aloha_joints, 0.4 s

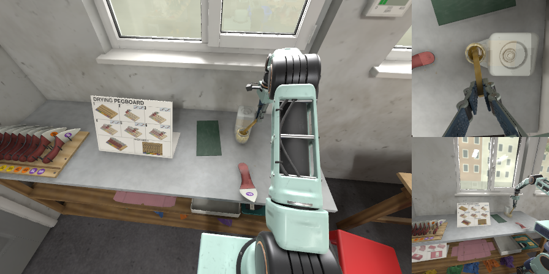R joints 0 57 -11 59 10 66 70, 672 -66 174, -2 -1 -100, 99 17 -2, 13. Torso joints 409. Base. Head 6 49. Camera -2 143 762, 66 7 -75, 10 -99 0
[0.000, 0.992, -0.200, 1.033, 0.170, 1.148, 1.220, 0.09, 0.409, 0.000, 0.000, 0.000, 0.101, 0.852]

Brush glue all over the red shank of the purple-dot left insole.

[-0.149, 0.892, -0.289, 1.146, 0.061, 1.084, 1.319, 0.06, 0.409, 0.000, 0.000, 0.000, 0.098, 0.850]
